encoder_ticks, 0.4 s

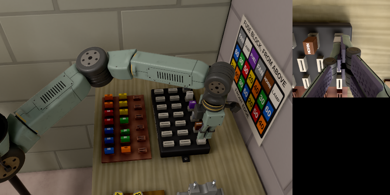R joints -44 107 88 71 75 97 -28, 827 83 95, 0 1 -100, 1 -100 -1, 0. Torso joints 583. Base. Camera 587 -424 823, 7 68 -73, 100 -9 1
1542,3265,3052,2857,2902,3156,1725,0,583,0,0,2048

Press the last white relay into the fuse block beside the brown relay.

1522,3276,3039,2879,2890,3163,1718,0,584,0,0,2048
